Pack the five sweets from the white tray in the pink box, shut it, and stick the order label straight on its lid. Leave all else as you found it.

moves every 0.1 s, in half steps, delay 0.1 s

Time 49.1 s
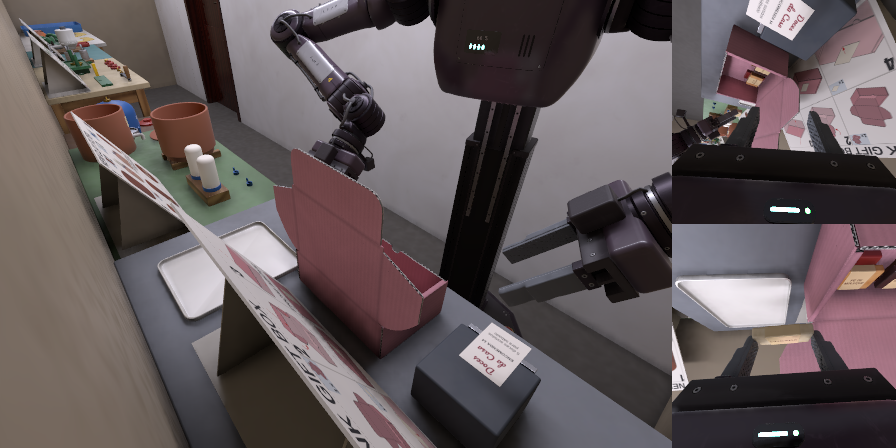C536 R486598392444565448568500426067e473541492 L545572319437572528459500409060e651532339

R566502417498504501500
R567502418498504501500
R566500417500504500500
R564502418500506500500
R564502418499506498500
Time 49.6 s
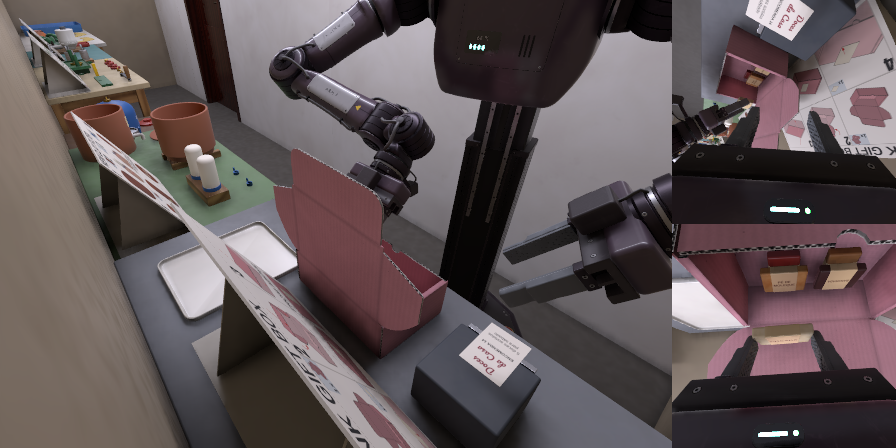C536 R504599368441564451564501423067e480554460 L545572319437572529459500409060e651532339

R560500423499504498500
R538500455
hold
hold
hold
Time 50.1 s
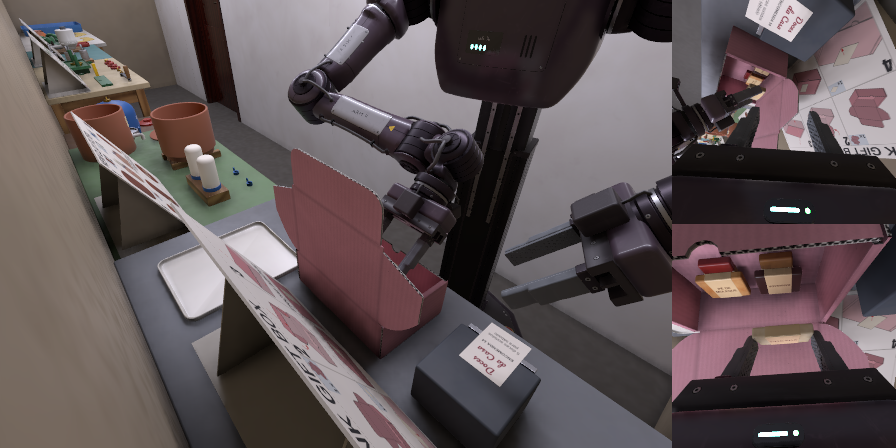C536 R514599354440565453562500422067e487558448 L545572319437572529459500409060e651532339

R499498503
hold
R500506500
R494522499
R491538496500502500500
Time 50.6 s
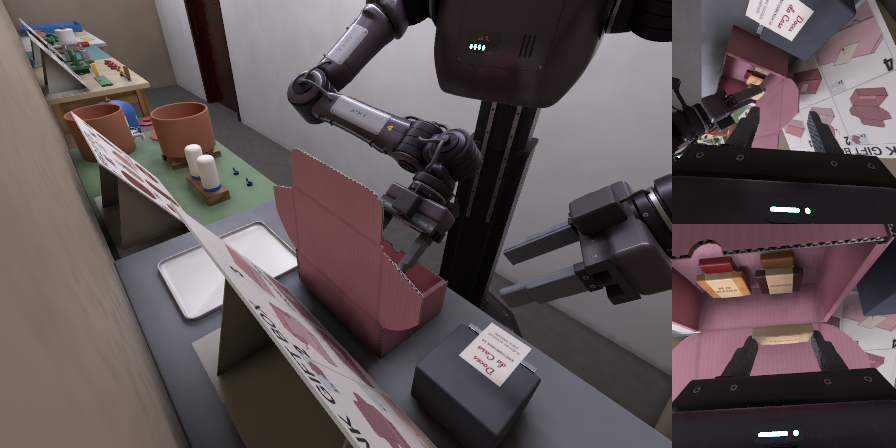C536 R514601354440565453562500422067e488559448 L545572319437572529459500409060e651532339

R487552494
R489556493
R491552494
R493542497498500501500
R496532500
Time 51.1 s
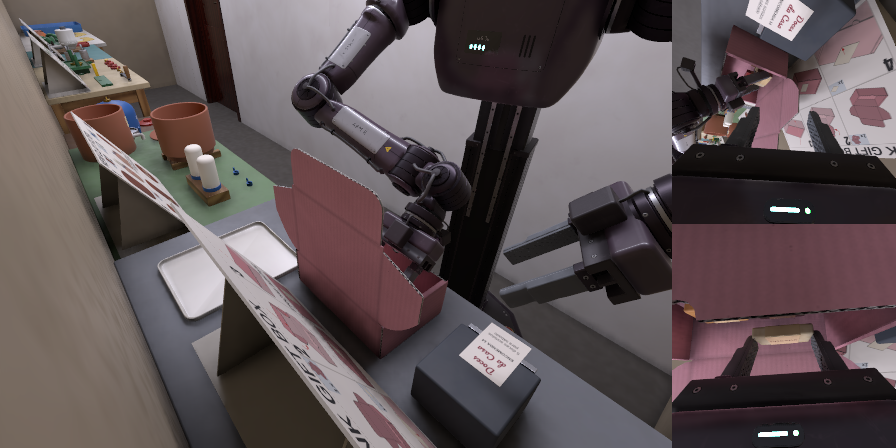C536 R511615352439564453561500421067e490561447 L545572319437572529459500409060e651532339

R498520501500500500512
hold
R499500503
hold
hold
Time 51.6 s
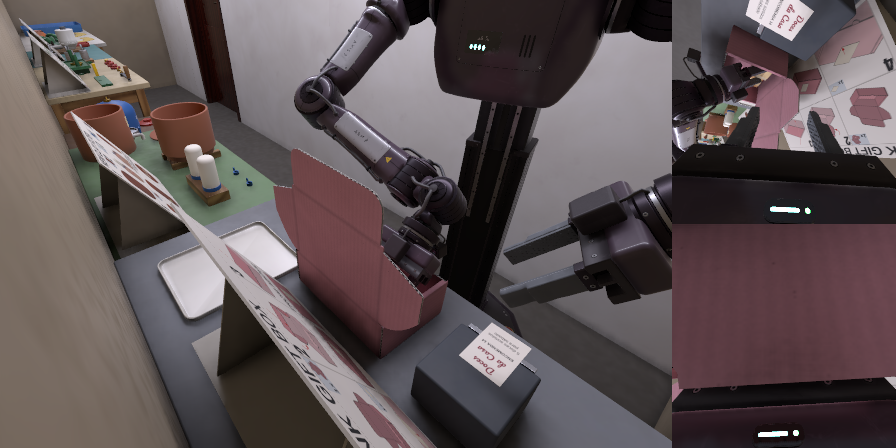C536 R510619351439564453561501421071e491561447 L545572319437572529459500409060e651532339

hold
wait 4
R499498506
hold
hold
hold
